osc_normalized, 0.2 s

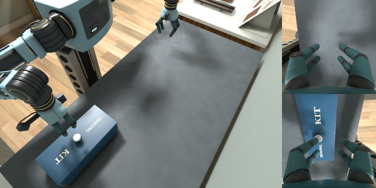R 261 -463 172, 1 -1 -100, -98 21 -1, 51, tips 18 -34 131, 19 33 131, -19 33 131, -19 -33 131. L 385 226 131, 0 0 -100, 100 -3 0, 47, tips 18 32 131, 19 -31 131, -19 -32 131, -19 32 131. Base. Camera 603 -568 718, -23 51 -83, 90 43 1

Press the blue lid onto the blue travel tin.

[-0.092, 0.019, 0.069, 0.000, 0.000, 0.000, 0.01, 0.000, -0.008, 0.000, 0.000, 0.009, 0.000, 0.000, 0.009, 0.000, 0.000, -0.009, 0.000, 0.000, 0.000, 0.000, 0.000, 0.000, 0.000, 0.15, 0.000, 0.000, 0.000, 0.000, 0.000, 0.000, 0.000, 0.000, 0.000, 0.000, 0.000, 0.000, 0.000, 0.000, 0.000]
